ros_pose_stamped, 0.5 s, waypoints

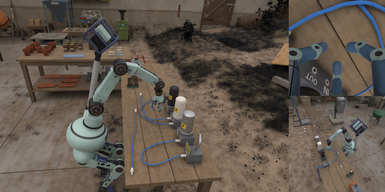R 478 55 88, 2 3 -100, -52 86 2, 37, tips 0 -27 147, 23 13 147, -23 14 147. Base. Camera 155 -1310 1015, 13 86 -50, 99 -12 4
pose: {position: {x: 0.4778, y: 0.0549, z: 0.0875}, orientation: {x: -0.268, y: 0.963, z: 0.014, w: 0.013}}
gripper: {position: 0.0374}
thumb: {thumb_x: 0.0000, thumb_y: -0.0267, thumb_z: 0.1470}
index: {index_x: 0.0231, index_y: 0.0133, index_z: 0.1468}
middle: {middle_x: -0.0231, middle_y: 0.0136, middle_z: 0.1467}
base: {forward: 0.0000, left: 0.0000, turn_left: 0.000}

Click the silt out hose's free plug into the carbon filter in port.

pose: {position: {x: 0.4335, y: 0.2317, z: 0.0875}, orientation: {x: -0.440, y: 0.898, z: 0.026, w: 0.008}}
thumb: {thumb_x: 0.0000, thumb_y: -0.0268, thumb_z: 0.1470}
index: {index_x: 0.0231, index_y: 0.0135, index_z: 0.1468}
middle: {middle_x: -0.0237, middle_y: 0.0137, middle_z: 0.1468}
